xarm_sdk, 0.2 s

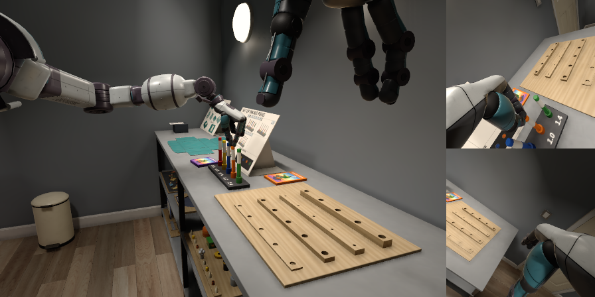R 543 -410 406, 0 0 -100, 100 0 0, 119, tips 21 -14 152, 30 130 154, 6 130 155. L 778 377 170, 2 0 -100, -83 56 -2, 0, tips 18 -48 153, 27 -60 154, 9 -55 80. Base. Camera 323 -657 415, 36 90 -23, 93 -37 -2
right.set_servo_cartesian([542.7, -409.6, 405.6, 179.8, -0.1, 89.9])
right.set_gripper_position(850)
right.move_thumb(21.3, -13.6, 151.9)
right.move_index(30.0, 129.6, 153.6)
right.move_middle(5.7, 130.3, 154.5)
left.set_servo_cartesian([778.1, 376.9, 169.7, -179.1, 0.5, -123.8])
left.set_gripper_position(0)
left.move_thumb(18.1, -47.5, 153.3)
left.move_index(27.4, -59.6, 153.6)
left.move_middle(8.8, -54.7, 80.0)
base.move(0.0, 0.0, 0.0)

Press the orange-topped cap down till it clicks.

right.set_servo_cartesian([545.8, -408.0, 405.7, 179.9, 0.0, 89.9])
left.set_servo_cartesian([777.1, 374.1, 170.7, -180.0, 0.5, -123.9])
left.move_thumb(22.5, -65.9, 148.2)
left.move_index(28.3, -47.4, 148.4)
left.move_middle(8.8, -55.4, 79.3)
